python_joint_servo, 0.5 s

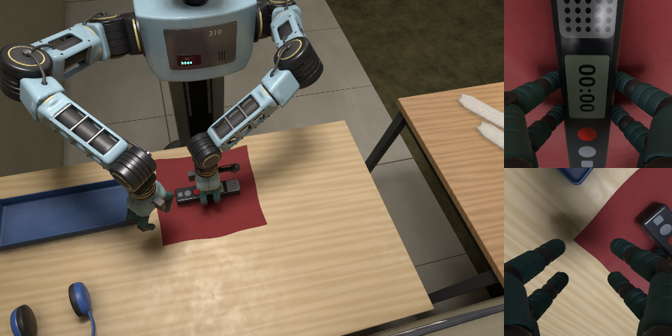R joints 119 39 -122 89 -67 78 89, 522 -212 138, 0 1 -100, -67 74 1, 40, tips 19 -28 131, 19 28 131, -19 28 131, -19 -28 131. L joints 109 -4 -124 82 -63 61 71, 438 -60 25, 0 1 -100, 100 -5 0, 39, tips 19 27 130, 19 -28 131, -19 -28 131, -19 28 131. Torso joints 674. Base. Camera 904 -123 964, -47 19 -86, 26 96 7
right.servo_j([2.081, 0.683, -2.134, 1.558, -1.168, 1.364, 1.560])
right.gripper.move(0.040)
right.move_thumb(0.019, -0.028, 0.131)
right.move_index(0.019, 0.028, 0.131)
right.move_middle(-0.019, 0.028, 0.131)
right.move_ring(-0.019, -0.028, 0.131)
left.servo_j([1.902, -0.076, -2.159, 1.429, -1.102, 1.058, 1.233])
left.gripper.move(0.039)
left.move_thumb(0.019, 0.027, 0.130)
left.move_index(0.019, -0.028, 0.131)
left.move_middle(-0.019, -0.028, 0.131)
left.move_ring(-0.019, 0.028, 0.131)
torso.move(0.674)
base.move(0.000, 0.000, 0.000)

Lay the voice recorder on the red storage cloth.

right.move_index(0.019, 0.028, 0.132)
right.move_middle(-0.019, 0.028, 0.132)
right.move_ring(-0.019, -0.028, 0.132)
left.servo_j([1.887, -0.082, -2.168, 1.422, -1.112, 1.046, 1.235])
left.gripper.move(0.025)
left.move_thumb(0.019, 0.004, 0.121)
left.move_index(0.019, 0.008, 0.114)
left.move_middle(-0.019, 0.010, 0.114)
left.move_ring(-0.019, -0.009, 0.114)
